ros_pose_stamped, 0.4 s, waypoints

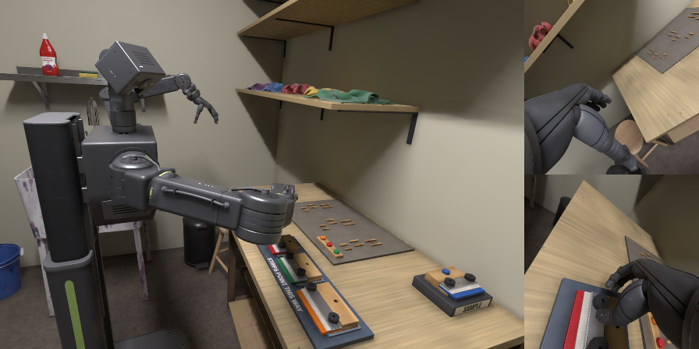R 506 -99 70, 0 0 -100, 50 87 0, 35, tips 12 15 105, 20 63 106, 6 63 106, -8 33 56, -18 33 50. L 378 449 372, 0 0 -100, -100 0 0, 81, tips 13 10 103, 18 -89 104, 3 -90 105, -11 -90 102, -24 -88 86. Base. Camera 95 -868 559, 39 87 -31, 92 -39 6
right_pose: {position: {x: 0.5062, y: -0.0988, z: 0.0704}, orientation: {x: 0.257, y: 0.966, z: -0.001, w: 0.002}}
right_gripper: {position: 0.0355}
right_thumb: {thumb_x: 0.0123, thumb_y: 0.0152, thumb_z: 0.1047}
right_index: {index_x: 0.0202, index_y: 0.0634, index_z: 0.1057}
right_middle: {middle_x: 0.0056, middle_y: 0.0632, middle_z: 0.1057}
right_ring: {ring_x: -0.0080, ring_y: 0.0334, ring_z: 0.0558}
right_little: {little_x: -0.0178, little_y: 0.0329, little_z: 0.0498}
left_pose: {position: {x: 0.3783, y: 0.4491, z: 0.3722}, orientation: {x: 0.707, y: -0.707, z: 0.000, w: 0.001}}
left_gripper: {position: 0.0806}
left_thumb: {thumb_x: 0.0126, thumb_y: 0.0104, thumb_z: 0.1033}
left_index: {index_x: 0.0177, index_y: -0.0891, index_z: 0.1042}
left_middle: {middle_x: 0.0034, middle_y: -0.0896, middle_z: 0.1052}
left_ring: {ring_x: -0.0105, ring_y: -0.0901, ring_z: 0.1021}
left_little: {little_x: -0.0236, little_y: -0.0879, little_z: 0.0857}
base: {forward: 0.0000, left: 0.0000, turn_left: 0.000}

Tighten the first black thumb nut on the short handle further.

right_pose: {position: {x: 0.5058, y: -0.0984, z: 0.0591}, orientation: {x: 0.257, y: 0.966, z: -0.001, w: 0.002}}
right_gripper: {position: 0.0352}
right_thumb: {thumb_x: 0.0122, thumb_y: 0.0154, thumb_z: 0.1047}
right_index: {index_x: 0.0201, index_y: 0.0631, index_z: 0.1057}
right_middle: {middle_x: 0.0056, middle_y: 0.0633, middle_z: 0.1057}
right_ring: {ring_x: -0.0081, ring_y: 0.0333, ring_z: 0.0558}
right_little: {little_x: -0.0176, little_y: 0.0330, little_z: 0.0498}
left_pose: {position: {x: 0.3783, y: 0.4490, z: 0.3722}, orientation: {x: 0.707, y: -0.707, z: 0.000, w: 0.002}}
